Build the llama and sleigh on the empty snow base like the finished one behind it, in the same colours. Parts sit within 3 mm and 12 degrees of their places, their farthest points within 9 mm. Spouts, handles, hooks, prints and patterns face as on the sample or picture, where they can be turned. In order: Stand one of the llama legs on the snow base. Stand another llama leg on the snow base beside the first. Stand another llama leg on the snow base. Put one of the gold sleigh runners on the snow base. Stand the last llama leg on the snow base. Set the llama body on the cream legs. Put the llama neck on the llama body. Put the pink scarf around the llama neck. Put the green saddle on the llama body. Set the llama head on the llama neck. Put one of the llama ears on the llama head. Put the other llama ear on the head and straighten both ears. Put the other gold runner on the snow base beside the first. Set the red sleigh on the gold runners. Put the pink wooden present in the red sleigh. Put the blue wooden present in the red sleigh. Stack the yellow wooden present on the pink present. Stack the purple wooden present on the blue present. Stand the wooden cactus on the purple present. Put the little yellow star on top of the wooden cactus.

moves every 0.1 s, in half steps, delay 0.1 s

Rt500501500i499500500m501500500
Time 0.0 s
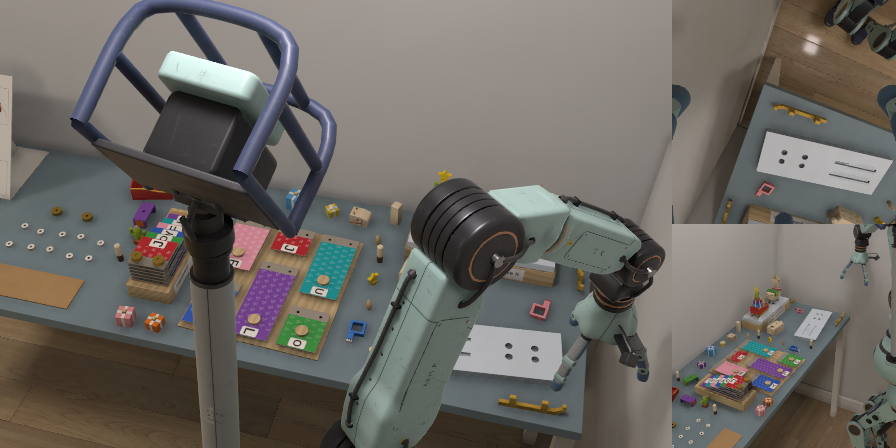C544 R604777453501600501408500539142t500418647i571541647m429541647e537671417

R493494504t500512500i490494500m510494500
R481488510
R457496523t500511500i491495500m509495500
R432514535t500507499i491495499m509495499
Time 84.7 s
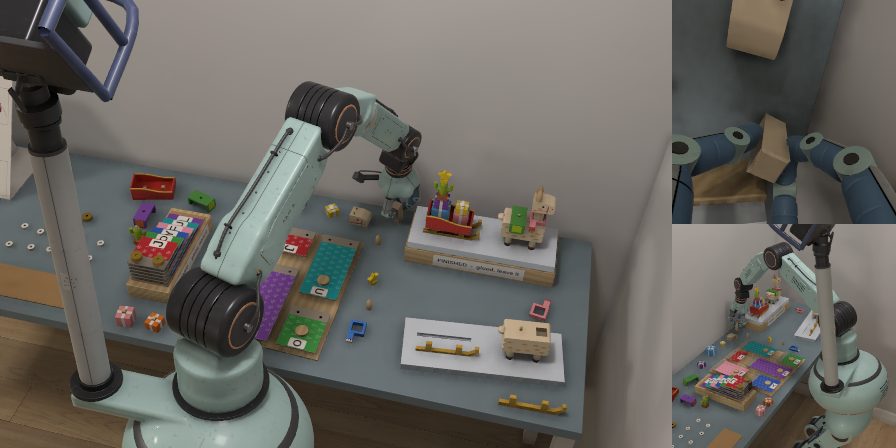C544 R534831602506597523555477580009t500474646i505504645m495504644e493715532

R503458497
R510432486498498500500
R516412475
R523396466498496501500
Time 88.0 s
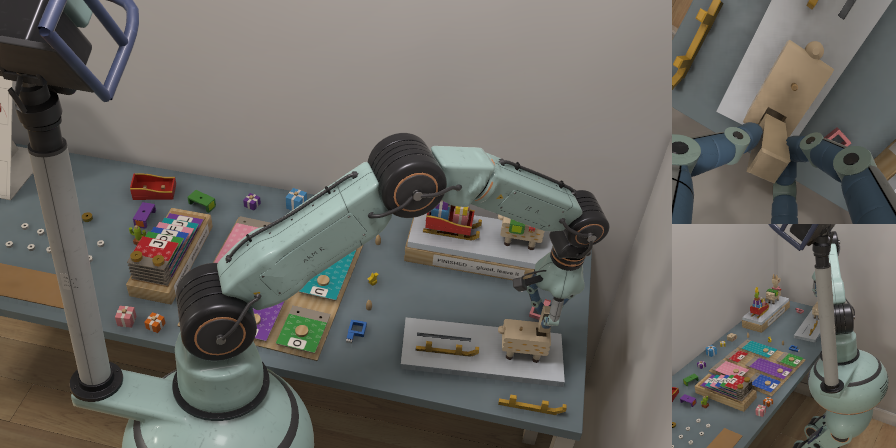C544 R599807503494600502513499599009t500474646i505504645m495504644e526708486

R500508500
R498510501
R498510501
R500508500
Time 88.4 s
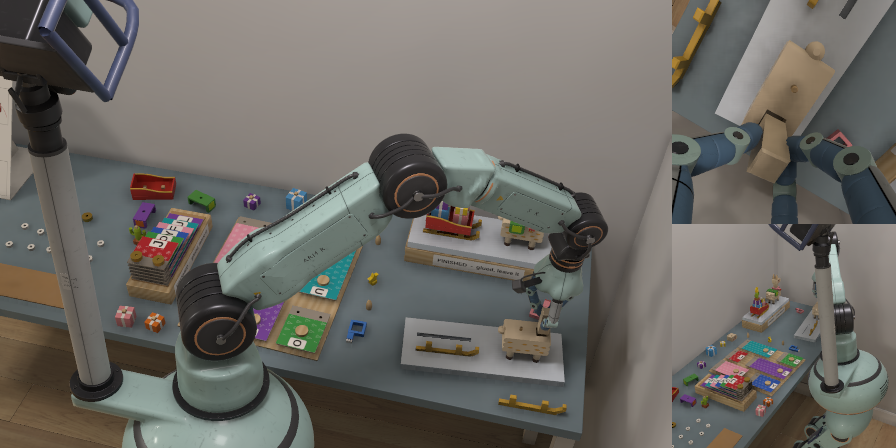C544 R599809503494600502513499599009t500474646i505504645m495504644e526709486

R500508500
R500508500
R500508500
R500510500
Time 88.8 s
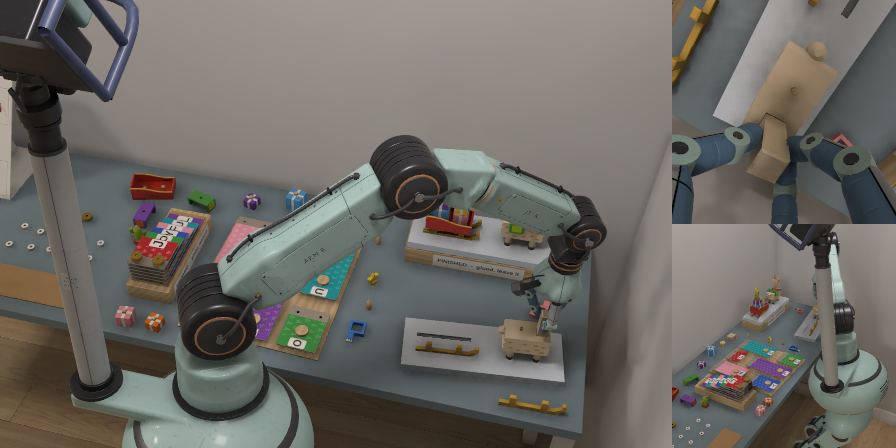C544 R599811503494600502513499599009t500474646i505504645m495504644e527709486

R500510500
R500510500
R500512500
R500514500
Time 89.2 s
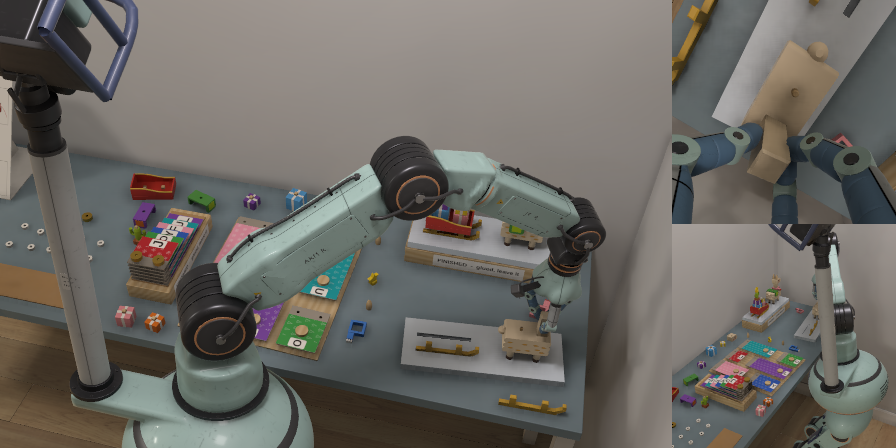C544 R599812503494600502513499599009t500474646i504504645m495504644e527710486

R500516500
R500518500
R500518500
R500520500i470481472
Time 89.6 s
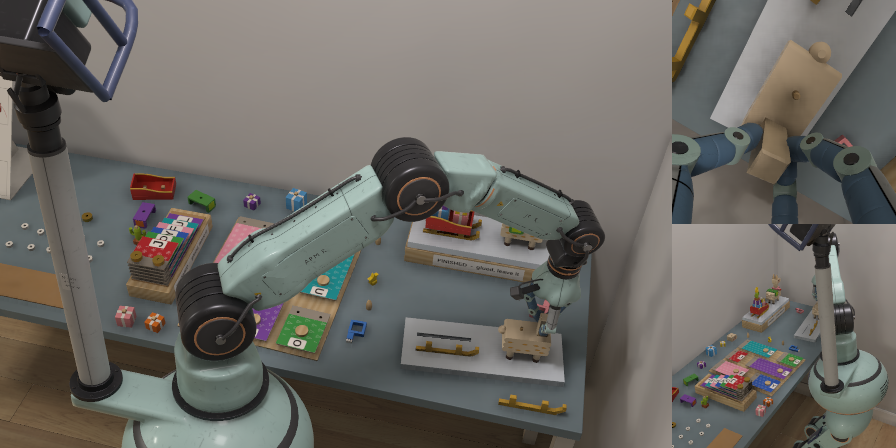C544 R599813503495600502513499599009t500475645i504504644m495504644e527711486

R500524500
R502502500500500500500
R501494502t500528486
Ri470481471
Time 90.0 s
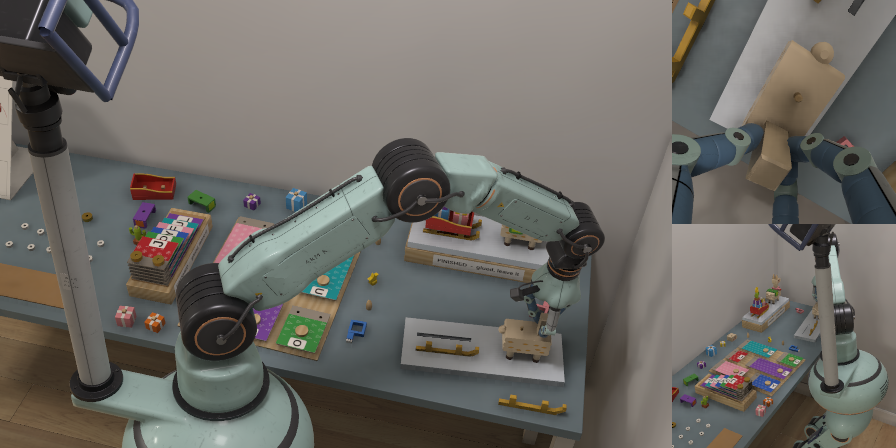C544 R599814503494600502513499599009t500475645i504505645m495505644e527711487

hold
hold
hold
R500500500t500509496i485489488m513491490
Rt500488500i510504501m489505502
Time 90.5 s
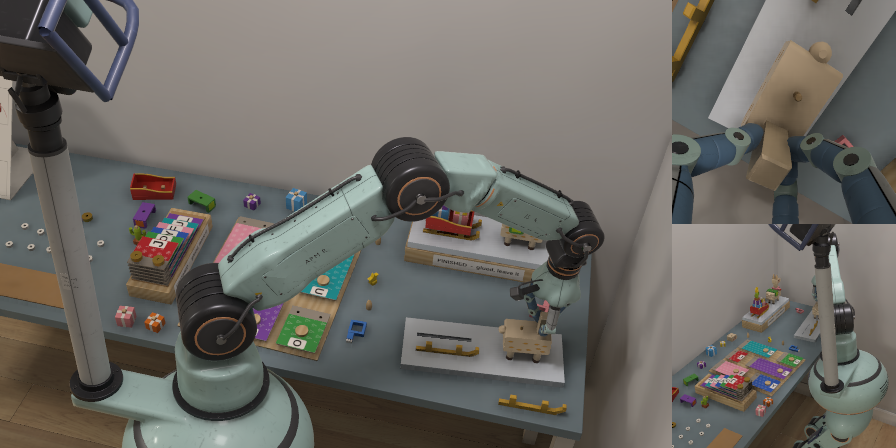C544 R599814503495600502513499599009t500475645i504505645m495505644e527711487

Rt500484499
Rt500485498i510505501
Rt500495500i508504502
Rt500505501
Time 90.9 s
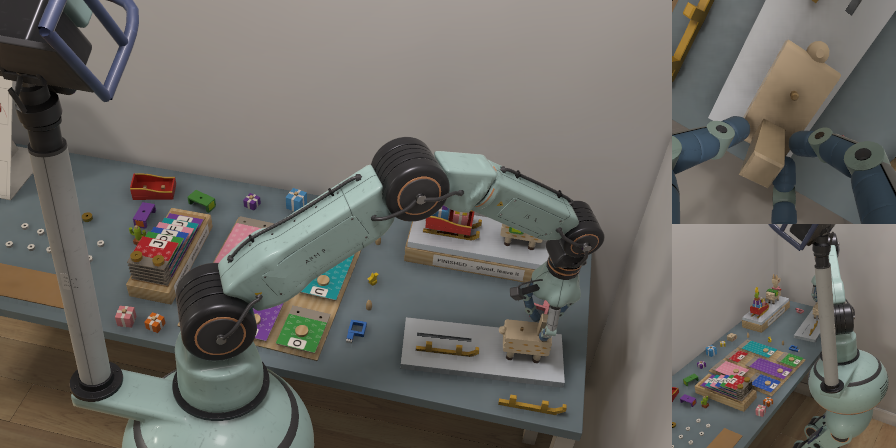C544 R599814503495600502513499599033t500459644i513508646m485509646e527711487

Rt500508502
Rt500507501m499500500
Rt500504501
hold
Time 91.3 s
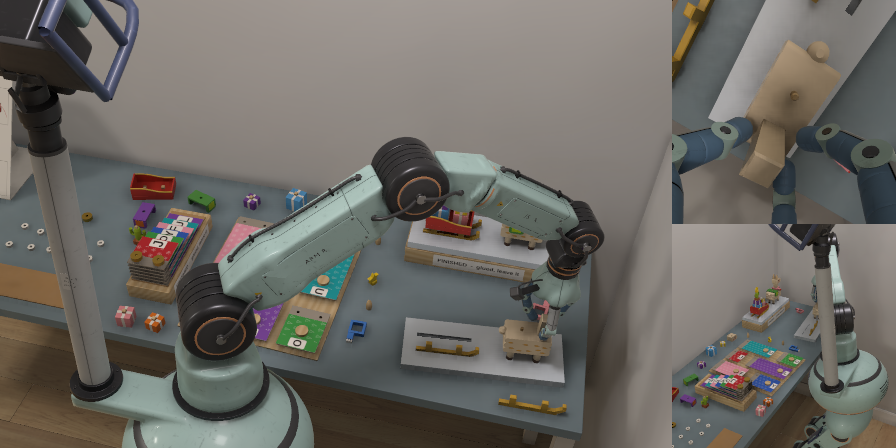C544 R599814503495600502513499599031t500467646i516510647m484509646e527711487

hold
hold
R500482500i511506500m489507500
R500462500t500499500i512507500m488507500
R501440504
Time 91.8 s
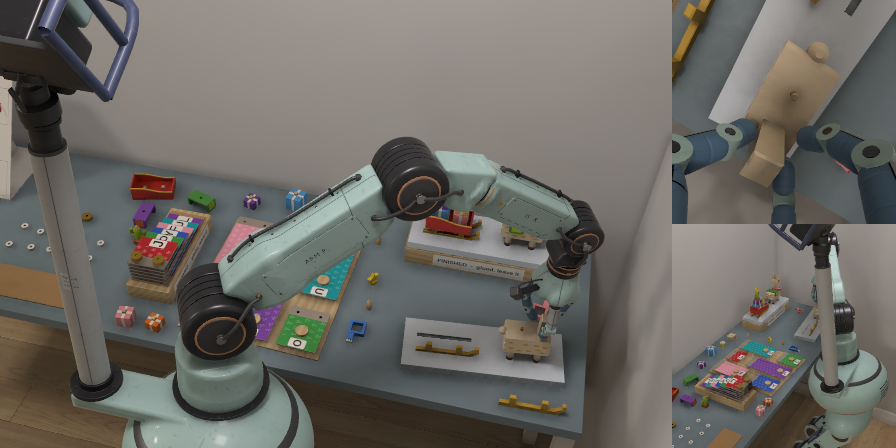C544 R599811503495600502513499599037t500468646i520512647m480512646e526709486

R504428515500504500500
R515446549499516498500i502501500
R523482582497526495500
R524534586497526495500
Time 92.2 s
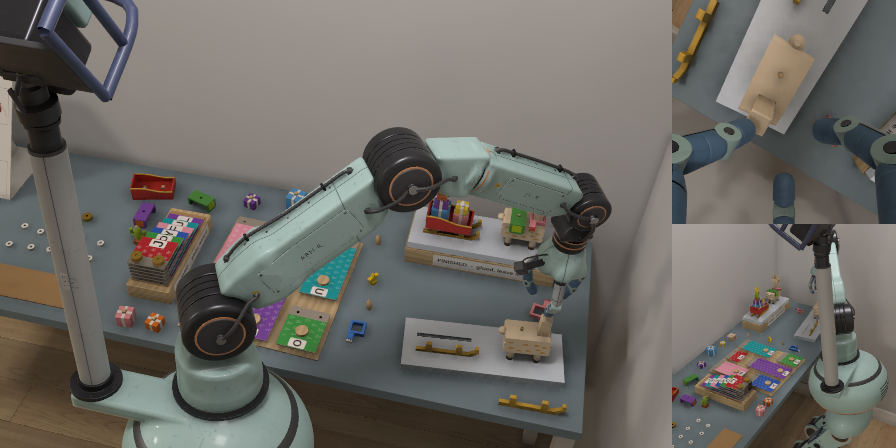C544 R601799510496600502521499598049t500467646i528516647m472516646e525709490

R520574571499522498500
R514596553499518498500
R512600542499514496500
R510596535501510496500
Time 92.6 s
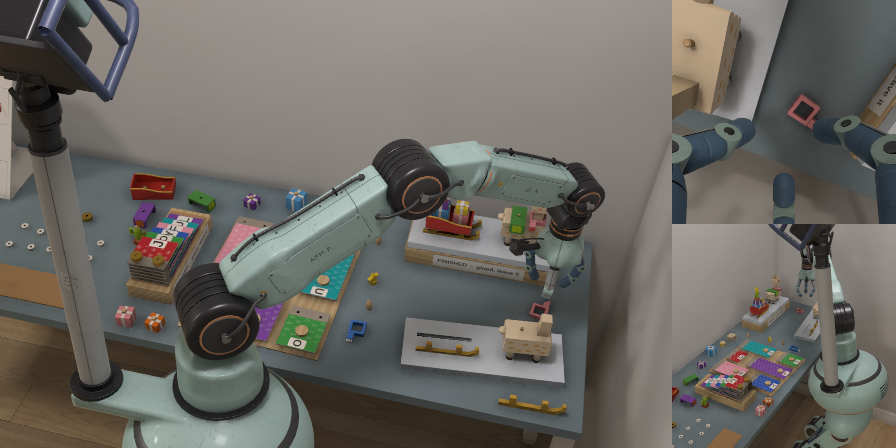C544 R605815525498600500536501593049t500467646i528516647m472516646e530724497

R508584529500508498500
R504562515500506498500
R502542507
R500520502
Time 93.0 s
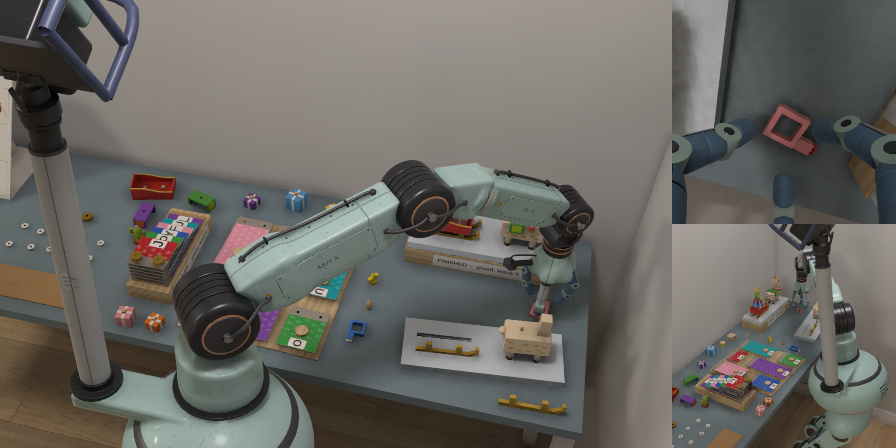C544 R606831530499600500541500591049t500467646i528516647m472516646e533735500

R500506500
hold
hold
R498510500
R498518501
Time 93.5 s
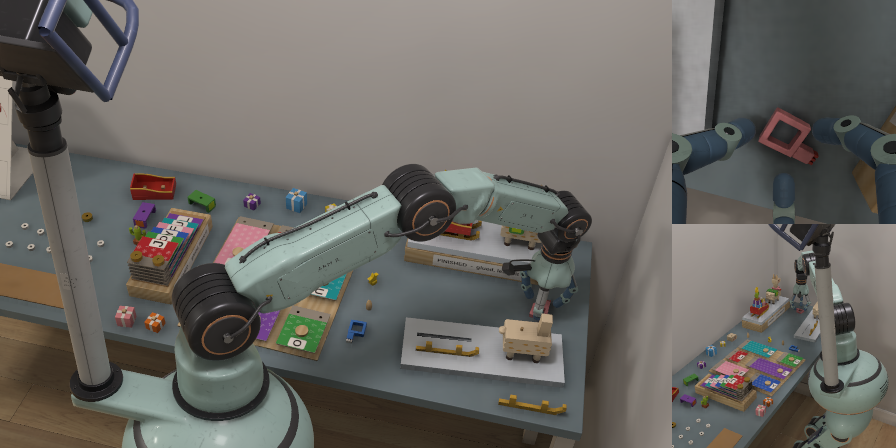C544 R606833530500600500541500591049t500467646i528516647m472516646e533735500

R498522501
R500520500
R500512500
hold
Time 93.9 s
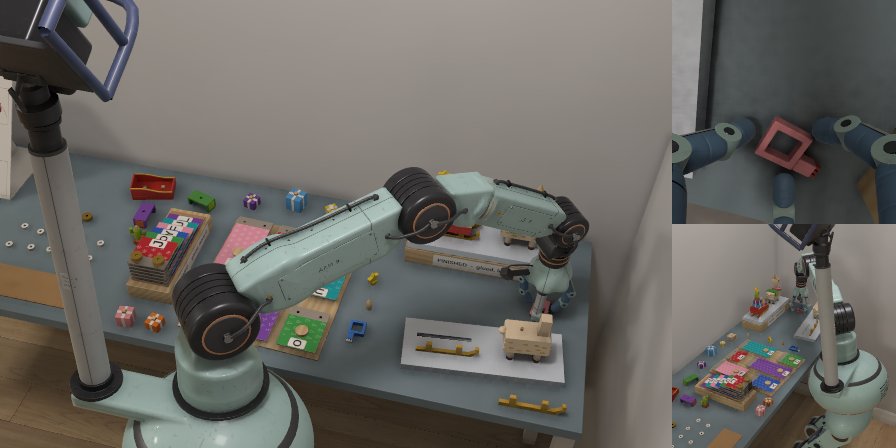C544 R606837530500600500541500591049t500467646i528516647m472516646e533738500

hold
hold
Rt500506500i495497500m505497500
Rt500512500i489494500m510494500
Rt500512500i489494500m510494500
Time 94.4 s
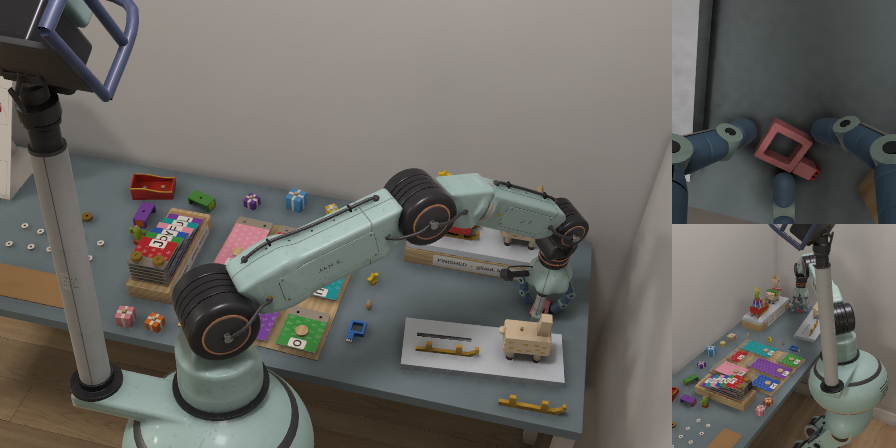C544 R606838530500600500541500591041t500472647i525514647m475514647e533738500

Rt500511500i490494500m510494500
Rt500500499i496498498m504499498
Rt500502497i492496495m508497495
hold
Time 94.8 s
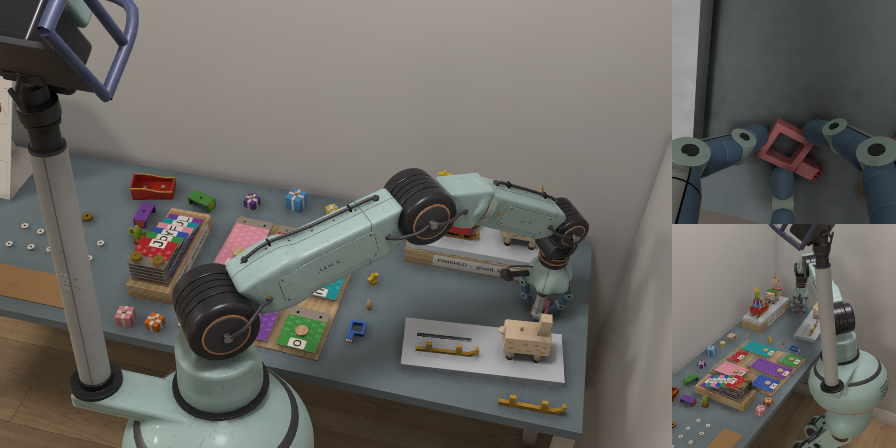C544 R606838530500600500541500591034t500477646i523512648m477512647e533738500

Ri492498496m508498497
Ri492499497
Rt500501500m507499498
Rm508499497
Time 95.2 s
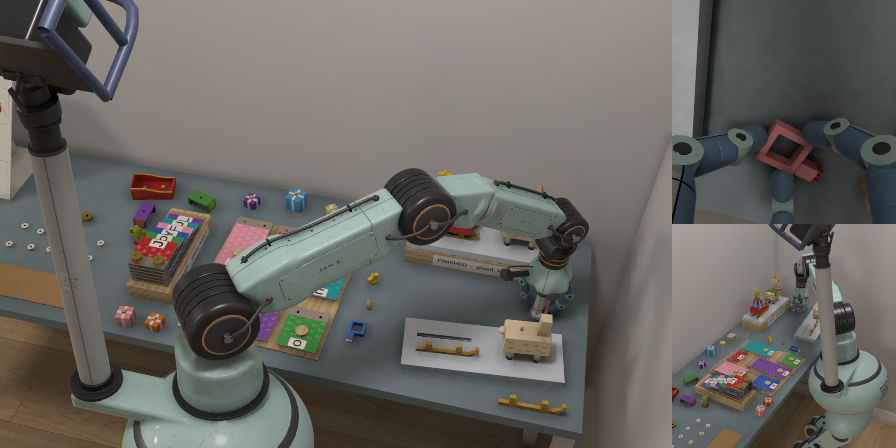C544 R606838530500600500541500591033t500477645i522512646m477512646e533738500

R498498500498502500500
R499480498498508500500
R499462494500518500500m508499498
R497448485500540498500
